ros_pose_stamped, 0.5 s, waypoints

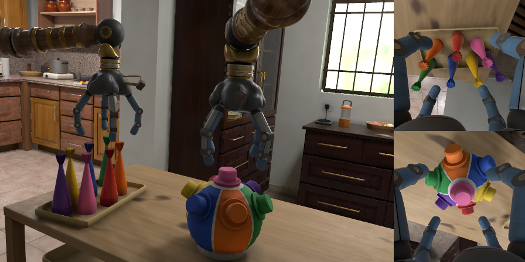R 692 36 253, -1 -1 -100, -24 97 -1, 140, tips 0 -84 179, 76 0 179, 0 76 179, -76 0 179. L 484 404 246, -1 0 -100, -9 -100 0, 140, tips 0 84 179, 76 0 179, 0 -76 179, -76 0 179. Camera 228 -653 466, 46 87 -19, 89 -46 6
right_pose: {position: {x: 0.6915, y: 0.0358, z: 0.2534}, orientation: {x: 0.122, y: -0.993, z: 0.003, w: 0.004}}
right_gripper: {position: 0.1401}
right_thumb: {thumb_x: 0.0000, thumb_y: -0.0838, thumb_z: 0.1792}
right_index: {index_x: 0.0759, index_y: 0.0000, index_z: 0.1792}
right_middle: {middle_x: 0.0000, middle_y: 0.0759, middle_z: 0.1792}
right_ring: {ring_x: -0.0759, ring_y: 0.0000, ring_z: 0.1792}
left_pose: {position: {x: 0.4839, y: 0.4042, z: 0.2458}, orientation: {x: 0.999, y: -0.046, z: -0.004, w: 0.001}}
left_gripper: {position: 0.1396}
left_thumb: {thumb_x: 0.0000, thumb_y: 0.0836, thumb_z: 0.1792}
left_index: {index_x: 0.0756, index_y: 0.0000, index_z: 0.1790}
left_middle: {middle_x: 0.0000, middle_y: -0.0756, middle_z: 0.1790}
left_ring: {ring_x: -0.0756, ring_y: 0.0000, ring_z: 0.1790}

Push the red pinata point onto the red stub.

right_pose: {position: {x: 0.6958, y: 0.0559, z: 0.2432}, orientation: {x: 0.140, y: -0.990, z: -0.001, w: 0.001}}
right_gripper: {position: 0.1037}
right_thumb: {thumb_x: 0.0000, thumb_y: -0.0655, thumb_z: 0.1792}
right_index: {index_x: 0.0534, index_y: 0.0000, index_z: 0.1792}
right_middle: {middle_x: 0.0000, middle_y: 0.0540, middle_z: 0.1792}
right_ring: {ring_x: -0.0534, ring_y: 0.0000, ring_z: 0.1792}
left_pose: {position: {x: 0.4901, y: 0.4079, z: 0.2227}, orientation: {x: 0.999, y: -0.046, z: 0.000, w: -0.001}}
left_gripper: {position: 0.1023}
left_thumb: {thumb_x: 0.0000, thumb_y: 0.0651, thumb_z: 0.1792}
left_index: {index_x: 0.0531, index_y: 0.0000, index_z: 0.1791}
left_middle: {middle_x: 0.0000, middle_y: -0.0531, middle_z: 0.1791}
left_ring: {ring_x: -0.0531, ring_y: 0.0000, ring_z: 0.1791}
